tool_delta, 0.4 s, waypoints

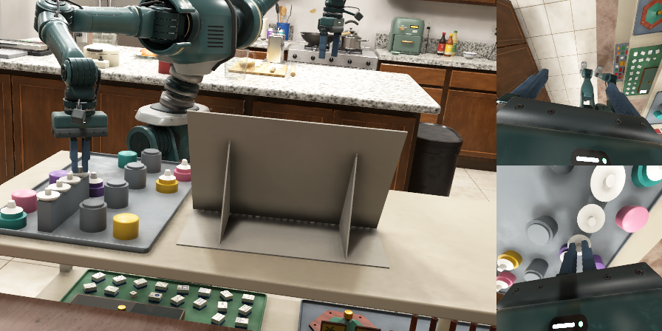R -342 403 1211, -1 100 0, -89 0 -45, 11. L 288 184 1960, 0 100 0, -47 0 -88, 110. Base. Camera 494, 2 29 96, 100 -8 0

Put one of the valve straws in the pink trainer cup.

R501487412500500500489 B500500500
